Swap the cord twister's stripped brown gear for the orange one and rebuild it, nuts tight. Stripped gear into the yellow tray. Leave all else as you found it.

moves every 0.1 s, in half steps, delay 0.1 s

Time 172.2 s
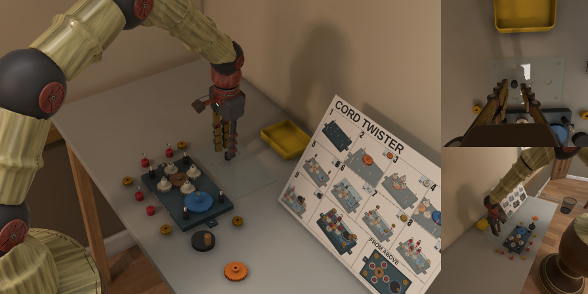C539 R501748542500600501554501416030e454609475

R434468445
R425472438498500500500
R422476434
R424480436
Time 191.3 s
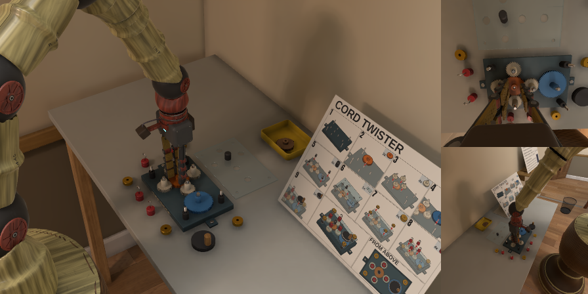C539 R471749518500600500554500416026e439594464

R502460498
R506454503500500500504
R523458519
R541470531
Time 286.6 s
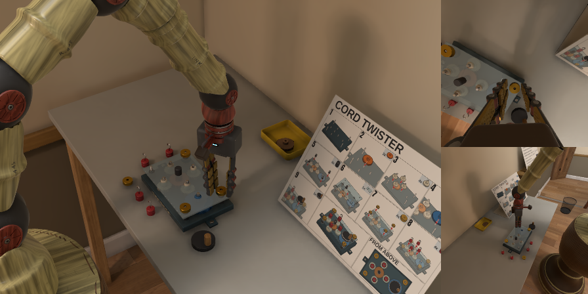C539 R497744499500600500594500467032e451591452

R499496496500392498500
R500498498500392498500
R500496498500392498500
R500496498498392500500
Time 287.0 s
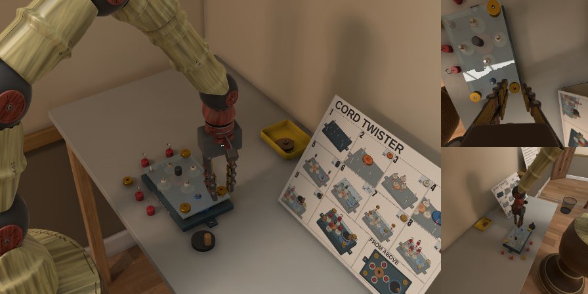C539 R497744499500600500589500545032e451591452

R500496498498392500500
R500498498500392498500
R497498496500392498500
R497496496500392498500
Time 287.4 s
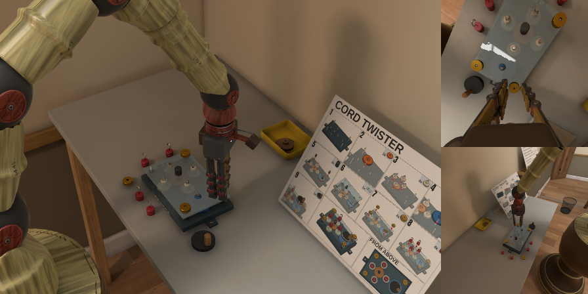C539 R498744499500600500529500596032e451591452

R500496498500394500500
R500496498500406500500
R500496498500426500500
R499496496500458500500
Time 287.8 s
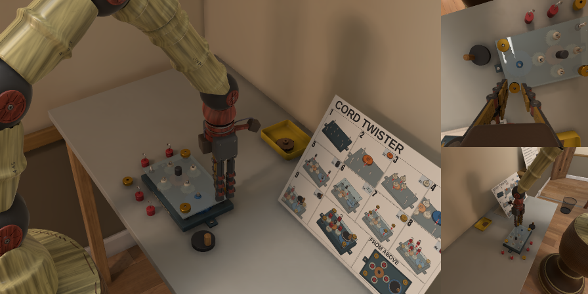C539 R497744499500600500458500591032e451591452

hold
R497496496500498500500
R498496498500500500468
hold
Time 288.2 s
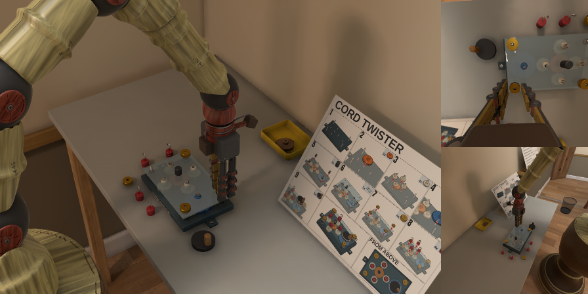C539 R497743499500600500447500585032e451591452

R500498498
hold
hold
Re507498507
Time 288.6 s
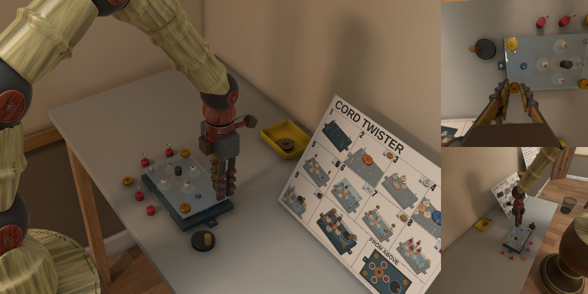C539 R497744499500600500447500585025e451591452

hold
hold
hold
hold
R499496496500530500500
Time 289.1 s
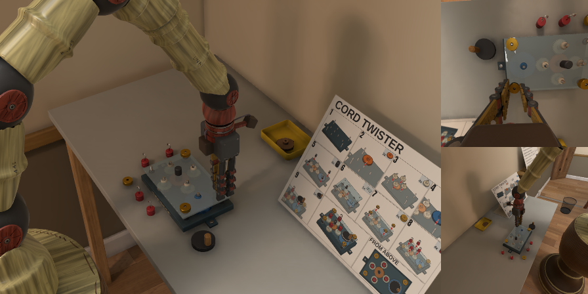C539 R497744499500600500447500585024e452591453

R499496496500562500500
R499496496502586500500
R499496496502600500500
R499496496502608500500
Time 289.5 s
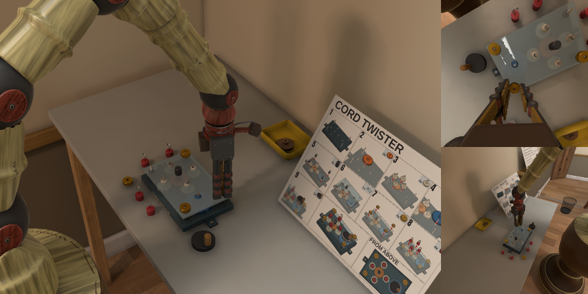C539 R497744499500600500493500600024e452591452

R499496496502608502500
R499496496502608502500
R499496496502610502500
R499496496500610500500
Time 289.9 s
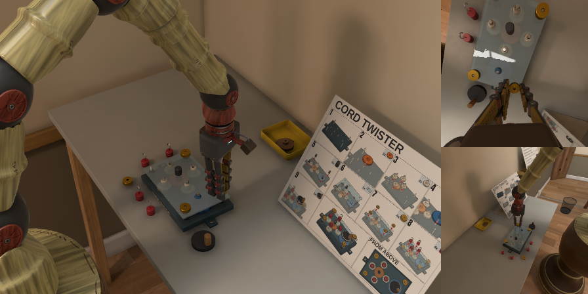C539 R497744499500600500567500574024e452591452

R499496496500610502500
R499496496502610502500
R499496496502610502500
R499496496500608502500
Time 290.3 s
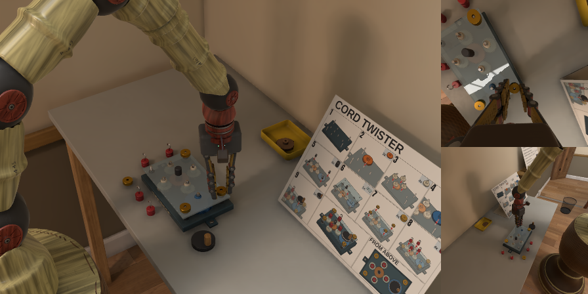C539 R497744499500600501600500502024e452591452

R499498496500608502500
R499498496500610502500
R499498496502610502500
R499498496502608502500
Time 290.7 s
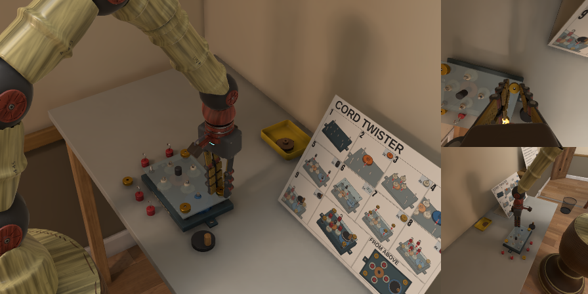C539 R497744499500600500570500429024e452591452

R500498498502608502500
R500498498502610502500
R500498498502610502500
R500498498502608502500
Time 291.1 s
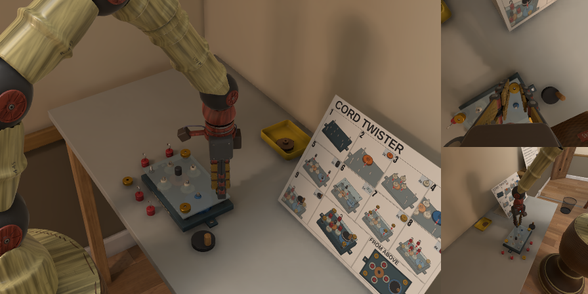C539 R497744499500600500497500400024e452591453

R500498498502608500500
R500498498502610500500
R500498498502610500500
R500498498502608500500
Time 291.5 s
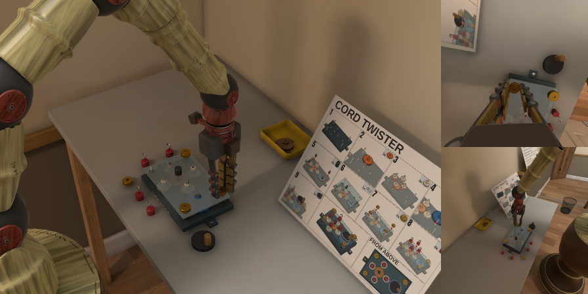C539 R497744499500600500425500434024e452591453

R500498498502608500500
R500498498502610500500
R500498498502606500500
R500498498502592500500
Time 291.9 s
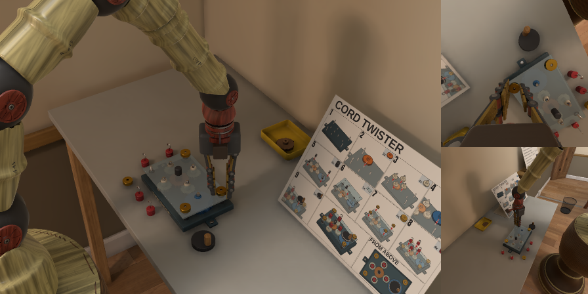C539 R497744499500600500400500508024e452591453

R500498498502574500510
R500498498500540500508
R499498496500504500500
R499498496500468500500
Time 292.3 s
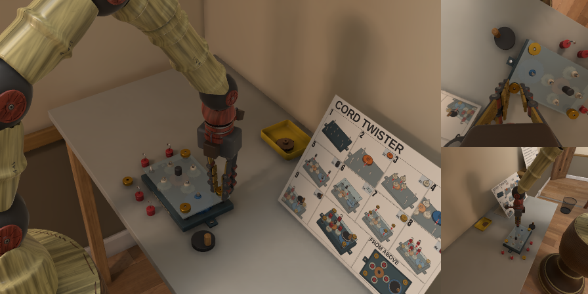C539 R497744499500600500413500549024e452592453

R499498496500440500500
R500496498500416500500
R500496498500400500500
R500496498500392498500
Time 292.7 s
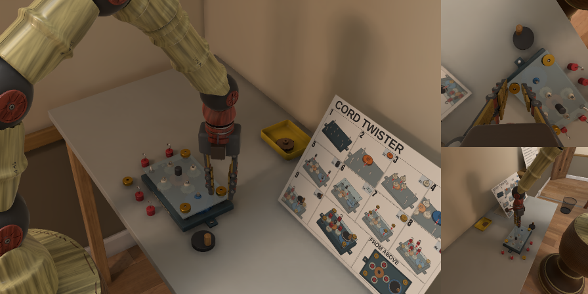C539 R497744499500600500400500502034e452592453

R499496496500392498500
R500496498500392500500
R500496498500392500500
R500496498500392498500
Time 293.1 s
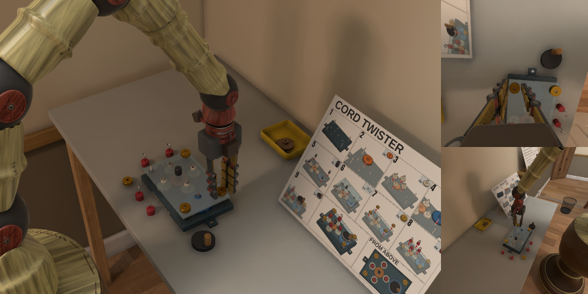C539 R497744499500600500429500429032e452591452

R497496496500392498500
R497496496498392500500
R500496498498392500500
R502498498500390498500
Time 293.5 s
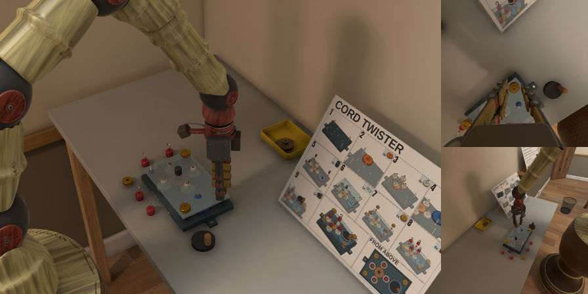C539 R497744499500600500502500400032e451591452

R499498496500390498500
R497496496500392500500
R500496498500392500500
R500496498500392498500
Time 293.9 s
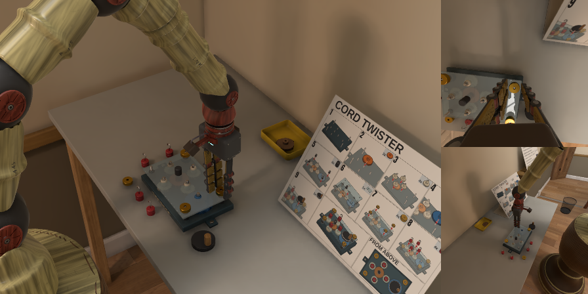C539 R497744499500600500574500433032e451591452

R500496498500392498500
R500496498498392498500
R500498498498392498500
R498498498500392498500
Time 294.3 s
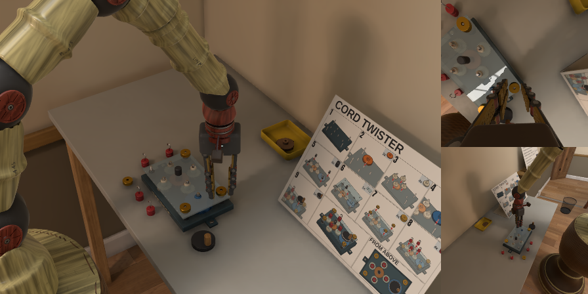C539 R498744499500600500600500507032e451592452

R497496496500392500500
R499496496500392500500
R500496498500392498500
R500496498500392498500
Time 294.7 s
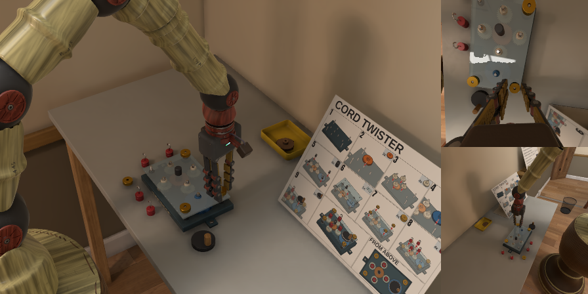C539 R497744499500600500564500577032e452592452

R500496498500392498500
R500496498500392500500
R500496498498394500500
R500496498500406498500
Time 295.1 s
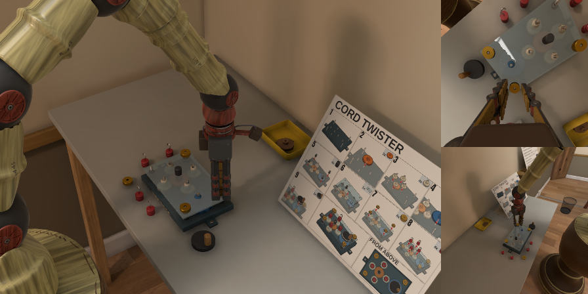C539 R497744499500600500489500599032e451592452

R497498496500426498500
R497496496500458500500
hold
hold
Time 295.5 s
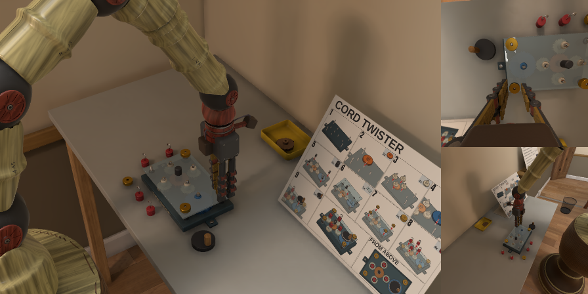C539 R497744499500600500447500585032e451591452

R499498496500500500468
hold
hold
hold
hold
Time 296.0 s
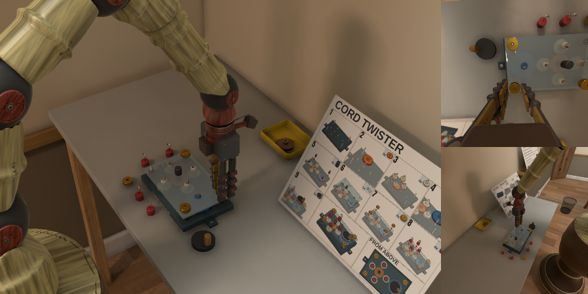C539 R497744499500600500447500585029e451592452

hold
hold
hold
hold
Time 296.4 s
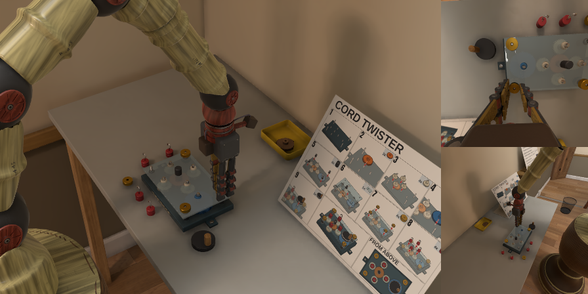C539 R497744499500600500447500585024e451592452

hold
R499496496500530500500
R499496496500562500500
R499496496502586500500
R499496496502602500500
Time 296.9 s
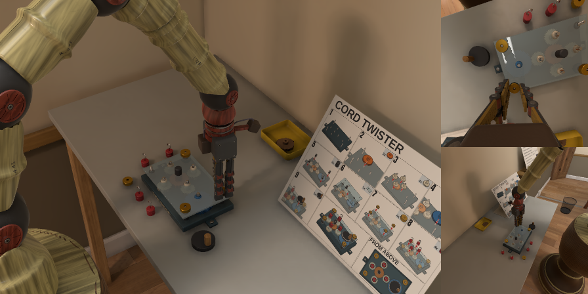C539 R497744499500600500474500596024e451592452

R499496496502608502500
R499496496502610502500
R499496496502610502500
R499496496500610500500
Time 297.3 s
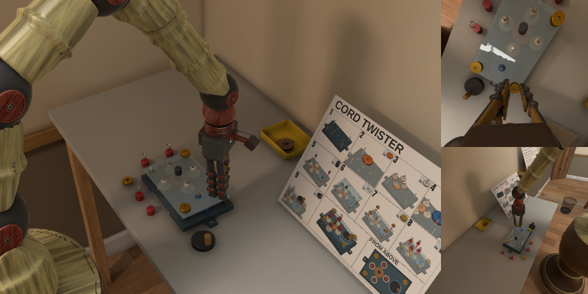C539 R497744499500600500550500586024e451592452

R499496496500610500500
R499496496502610502500
R499496496502610502500
R499496496502610502500
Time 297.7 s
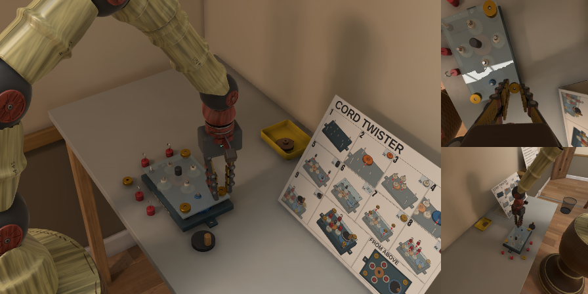C539 R497744499500600500597500523024e451592452

R499496496500610502500
R499498496500610502500
R499498496500610502500
R500498498502608502500
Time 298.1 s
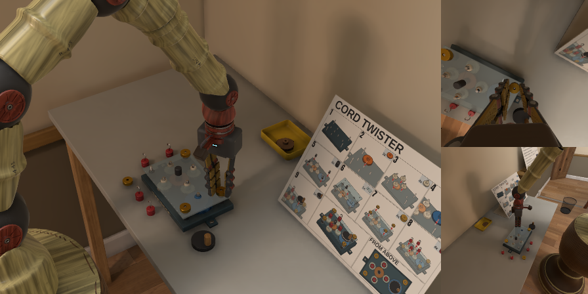C539 R497744499500600500583500445024e451592452

R500498498502608502500
R500498498502610502500
R500498498502610502500
R500498498502608502500
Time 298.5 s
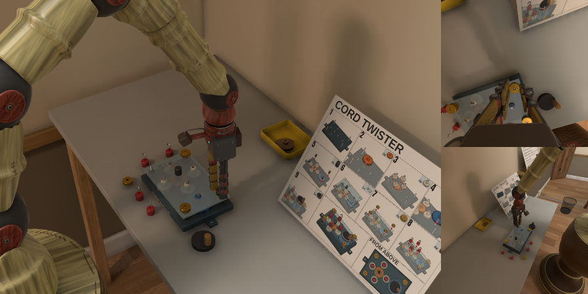C539 R497744499500600500517500401024e451592452

R500498498502608500500
R500498498502610500500
R500498498502610500500
R500498498502608500500
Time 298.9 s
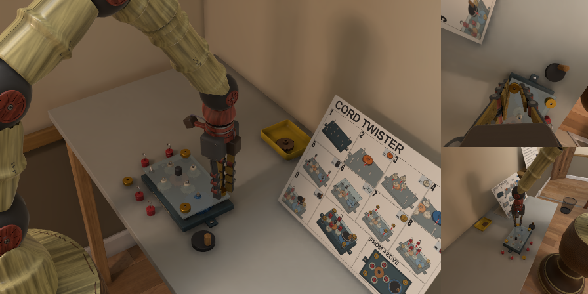C539 R497744499500600500440500420024e452592453

R500498498502608500500
R499498496502610500500
R499498496502610500500
R499498496502606500500
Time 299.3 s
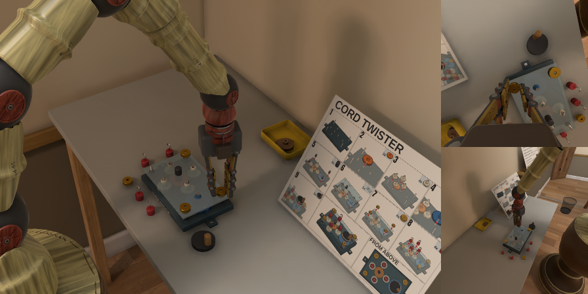C539 R497744499500600500401500488024e452592453

R499498496502592500500
R499498496502574500510
R499498496500540500508
R499498496500504500500
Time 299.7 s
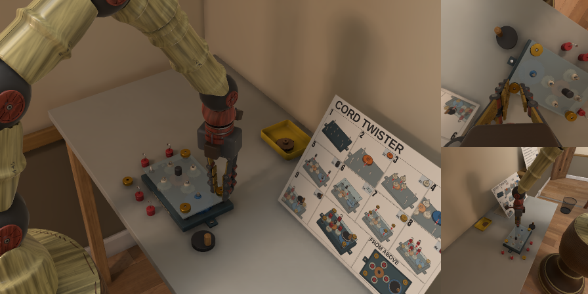C539 R497744499500600500412500548024e451592452

R499498496500468500500
R500496498500440500500
R500494498500416500500
R498496498500400498500
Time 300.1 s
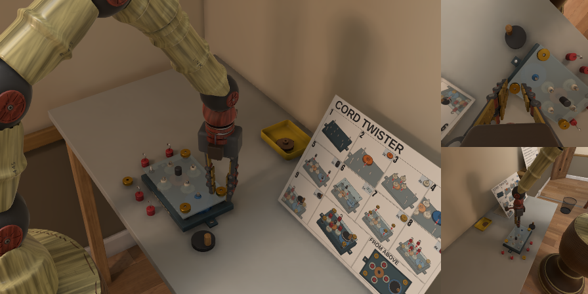C539 R498744499500600500402500521032e452592452

R498498498500392498500
R500496498500390498500
R500496498500392500500
R499496496498392500500
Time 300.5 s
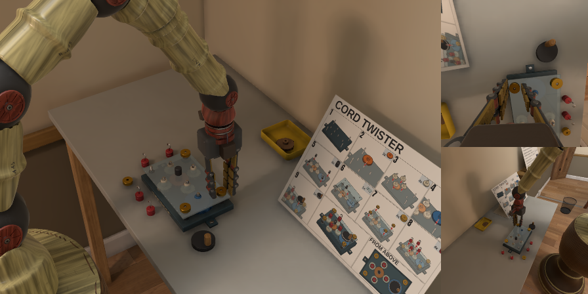C539 R497744499500600500417501444032e451592452

R499496496498392498500
R500496498500392498500
R498498498500392500500
R500496498500392500500
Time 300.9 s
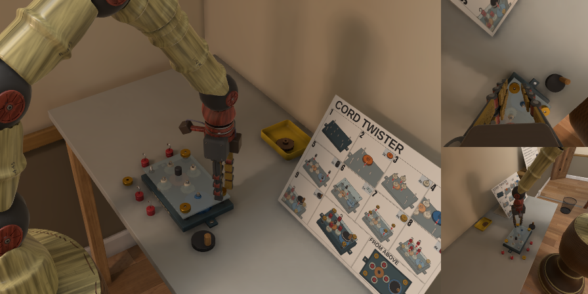C539 R497744499500600500482500402032e451592452

R499496496500392498500
R499496496500392498500
R497498496498392498500
R500496498498392498500
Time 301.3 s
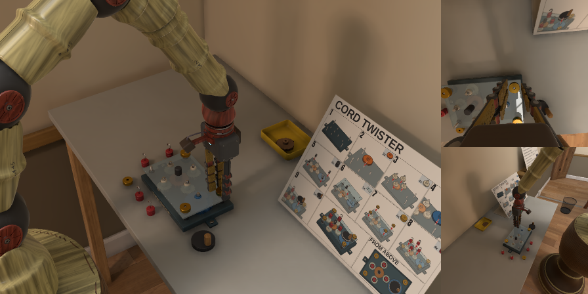C539 R497744499500600500559500419032e451592452

R500496498500392500500
R500496498500392500500
R500498498500392498500
R500498498500390498500
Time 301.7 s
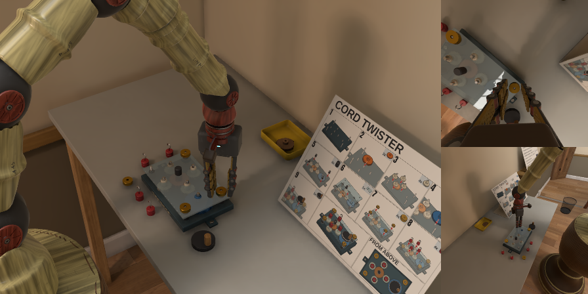C539 R497744499500600500599500486032e451592452

R500496498498390498500
R500496498498392498500
R497496496500392500500
R497496496500392500500
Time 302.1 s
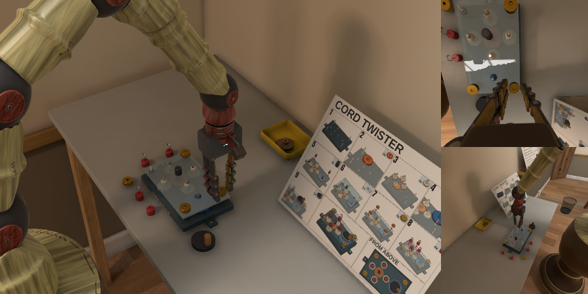C539 R497744499500600500578500563032e451592452

R499496496500392498500
R500496498500392498500
R500496498500392500500
R500496498500394500500
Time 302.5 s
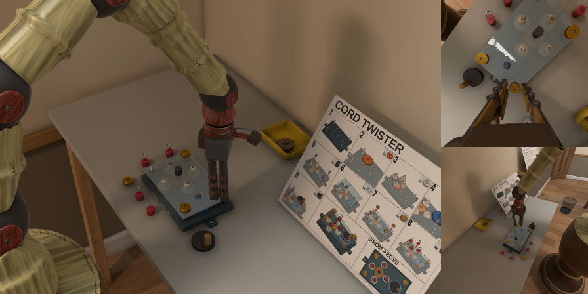C539 R497744499500600500509500600032e451592452

R500498498500408498500
R497498496500426498500
R497496496500458500500
R500496498500486500500
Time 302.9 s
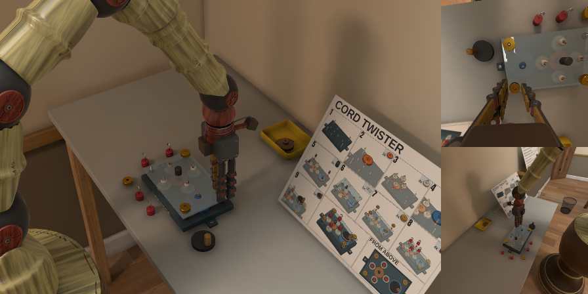C539 R497744499500600500449500586032e451592452

hold
R500496498500500500468
hold
hold
hold
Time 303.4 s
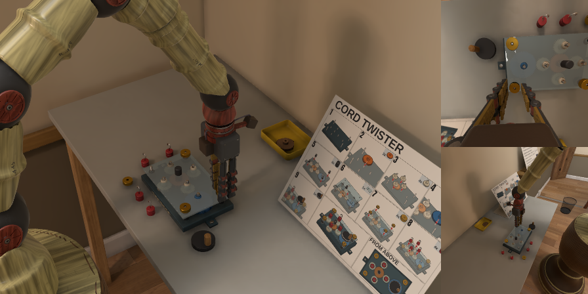C539 R498744499500600500447500585032e451592452

hold
hold
hold
hold
